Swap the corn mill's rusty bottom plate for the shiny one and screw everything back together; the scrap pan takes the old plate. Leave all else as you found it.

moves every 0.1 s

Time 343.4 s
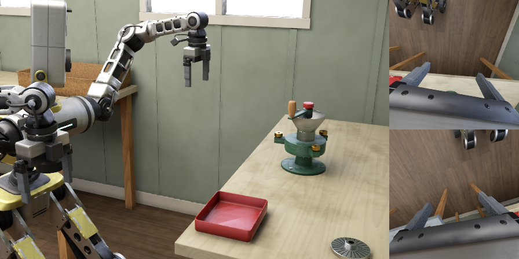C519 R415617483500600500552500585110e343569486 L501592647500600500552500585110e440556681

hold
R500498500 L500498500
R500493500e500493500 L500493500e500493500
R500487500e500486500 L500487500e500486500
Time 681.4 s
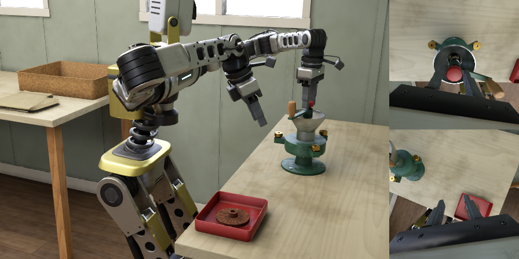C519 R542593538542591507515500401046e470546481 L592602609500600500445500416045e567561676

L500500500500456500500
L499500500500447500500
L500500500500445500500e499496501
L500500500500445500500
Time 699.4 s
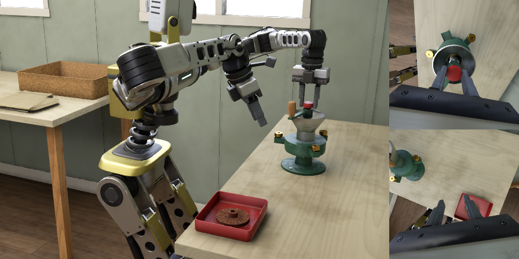C519 R542593538542591507515500401046e470546481 L592603609500600500584500445035e566558676

L500500499500555500500
L499500499500555500500e500502501
L499500500500554500500
L499500500500555501500
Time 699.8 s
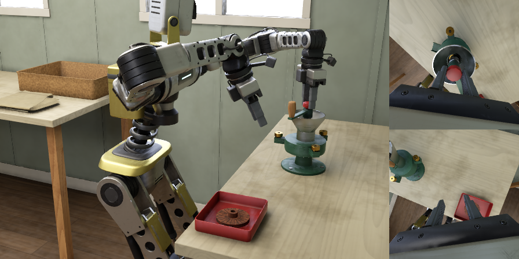C519 R542593538542591507515500401046e470546481 L592603609500600500516500401035e567560676

L499500500500555500500e501503499
L499500500500555500500
L499500500500542500500
L499500500500520500500
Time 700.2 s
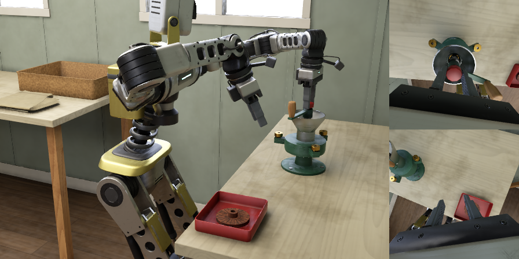C519 R542593538542591507515500401046e470546481 L592603609500600500443500418035e567562676

hold
hold
L499500500500500500510
hold
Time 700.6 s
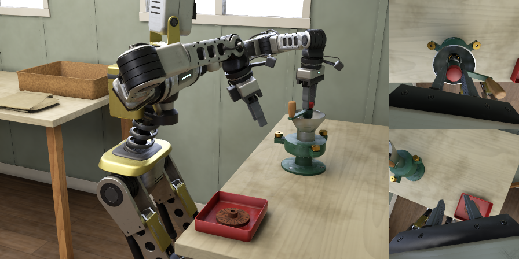C519 R542593538542591507515500401046e470546481 L592603609500600500439500421040e567562676

hold
hold
L501500500500496500500
L501500500500476500500e499495500
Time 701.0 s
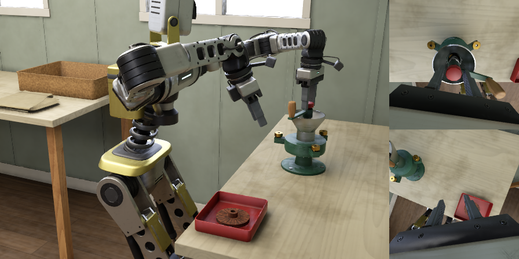C519 R542593538542591507515500401046e470546481 L592603609500600500441500419045e567562676

L500500500500456500500
L500500500500447501500
L500500500500445501500
L500500500500445500500e499495500
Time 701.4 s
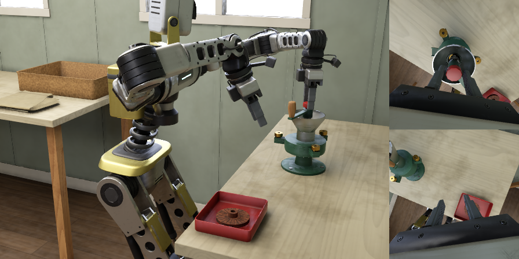C519 R542593538542591507515500401046e470546481 L592603609500600500512500401045e567561676

L500500500500446500500
L500500500500446500500
L500500500500445500500e499495500
L500500500500445500500
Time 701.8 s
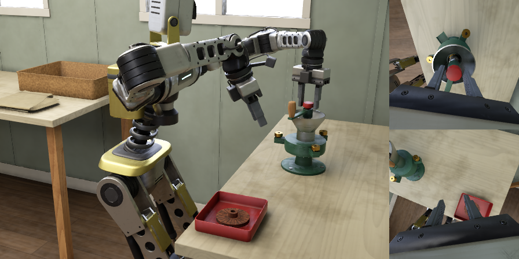C519 R542593538542591507515500401046e470546481 L592603609500600500582500442045e566558676

L500500500500445500500
L500501500500445500500e498494501
L500500500500445500500
L500499500500446501500
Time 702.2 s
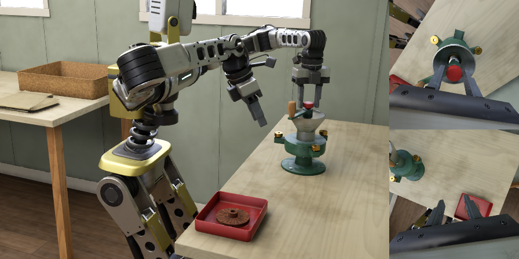C519 R542593538542591507515500401046e470546481 L592603609500600500597500522045e566556676

L500500500500446501500
L500500500500445500500e498493500
L500500500500445500500
L500500500500445500500
